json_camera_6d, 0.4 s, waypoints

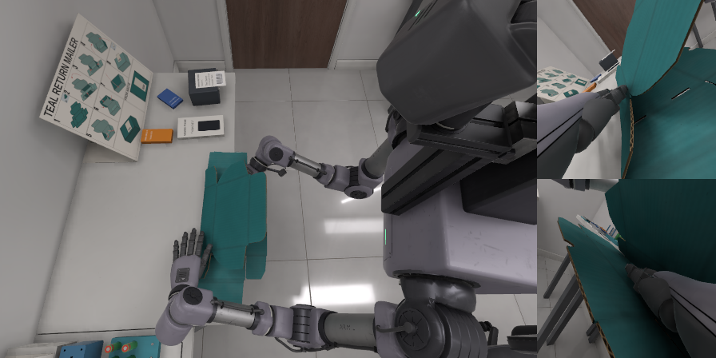R -97 78 965, -26 66 70, -62 44 -65, 29, tips 56 104 74, 30 143 97, 5 153 102, -20 145 97, -44 122 85. L -213 267 821, -4 22 98, 8 97 -21, 29, tips 56 -104 74, 30 -143 97, 5 -154 102, -20 -145 98, -44 -123 85. Base. Camera 1667, 3 -40 -91
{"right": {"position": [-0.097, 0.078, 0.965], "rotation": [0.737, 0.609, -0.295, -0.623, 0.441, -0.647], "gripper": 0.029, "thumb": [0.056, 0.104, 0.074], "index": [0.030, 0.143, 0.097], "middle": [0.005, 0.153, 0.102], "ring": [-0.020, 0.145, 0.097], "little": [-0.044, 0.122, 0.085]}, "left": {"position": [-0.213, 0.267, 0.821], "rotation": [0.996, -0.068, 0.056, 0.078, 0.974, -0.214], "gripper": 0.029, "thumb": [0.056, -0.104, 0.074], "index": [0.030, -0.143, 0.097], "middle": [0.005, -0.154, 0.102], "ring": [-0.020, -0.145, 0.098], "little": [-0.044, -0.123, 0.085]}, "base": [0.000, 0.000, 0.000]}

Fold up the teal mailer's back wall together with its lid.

{"right": {"position": [-0.093, 0.082, 0.974], "rotation": [0.738, 0.599, -0.312, -0.641, 0.475, -0.603], "gripper": 0.014, "thumb": [0.056, 0.104, 0.074], "index": [0.030, 0.142, 0.099], "middle": [0.005, 0.145, 0.111], "ring": [-0.019, 0.138, 0.105], "little": [-0.044, 0.121, 0.085]}, "left": {"position": [-0.209, 0.274, 0.837], "rotation": [0.993, -0.093, 0.078, 0.105, 0.980, -0.170], "gripper": 0.031, "thumb": [0.059, -0.103, 0.075], "index": [0.030, -0.143, 0.097], "middle": [0.005, -0.154, 0.101], "ring": [-0.020, -0.145, 0.098], "little": [-0.044, -0.123, 0.084]}, "base": [0.000, 0.000, 0.000]}
